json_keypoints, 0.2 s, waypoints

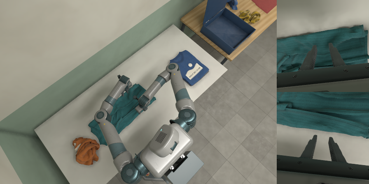R 384 -129 911, 0 9 -100, 0 -100 -9, 40. L 611 -130 911, 0 9 -100, 0 -100 -9, 40. Base. Camera 118 139 2425, 26 -23 -94, -67 -74 -1
{"right": {"points": [384.4, -138.9, 1030.9, 383.9, -98.9, 913.9, 384.2, -158.3, 908.8]}, "left": {"points": [611.5, -140.0, 1030.9, 611.3, -159.7, 908.7, 611.4, -99.5, 914.0]}, "base": [0.0, 0.0, 0.000]}

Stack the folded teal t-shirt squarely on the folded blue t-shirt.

{"right": {"points": [383.9, -138.6, 1031.2, 383.4, -98.6, 914.2, 383.7, -158.0, 909.1]}, "left": {"points": [611.1, -139.6, 1031.3, 611.0, -159.2, 909.2, 611.1, -99.0, 914.4]}, "base": [7.3, -54.4, 0.002]}
